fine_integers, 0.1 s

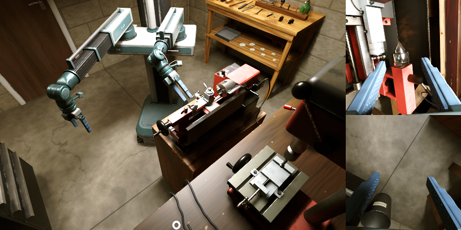R 745 -232 184, 0 0 -100, 31 95 0, 80. L 586 284 275, 45 65 -62, 45 43 78, 60. Camera 1275 336 942, -64 -12 -76, -12 99 -5
74498,-23221,18353,-4941,-31022,-41,8000,58566,28350,27541,9497,24767,12587,6027

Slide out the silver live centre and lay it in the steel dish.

74499,-23218,18374,-4939,-31023,-36,8000,57924,29304,27443,9432,24922,12550,6027
